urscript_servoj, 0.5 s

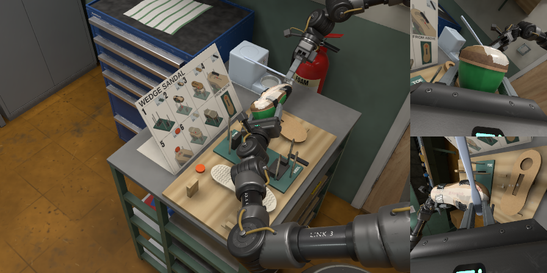R joints 92 58 -115 89 -31 37 -54, 561 -309 249, 11 74 -66, 19 -67 -72, 17. L joints 51 18 -80 85 -4 9 -100, 554 -125 242, 24 -97 -7, -85 -25 47, 73. Torso joints 876. Base. Camera 251 726 1096, 36 -56 -74, -85 -53 0
servoj([1.6125, 1.0090, -2.0026, 1.5471, -0.5354, 0.6417, -0.9417]) # right
rq_move(216) # right
servoj([0.8922, 0.3142, -1.4037, 1.4894, -0.0682, 0.1598, -1.7374]) # left
rq_move(85) # left
set_torso([0.876])
set_base([0.000, 0.000, 0.0000])

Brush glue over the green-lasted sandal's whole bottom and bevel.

servoj([1.6610, 1.0561, -1.9914, 1.7413, -0.5564, 0.3756, -0.9258]) # right
rq_move(255) # right
servoj([0.8824, 0.3159, -1.4002, 1.4873, -0.0552, 0.1745, -1.7426]) # left
rq_move(104) # left
set_base([0.000, 0.000, -0.0001])
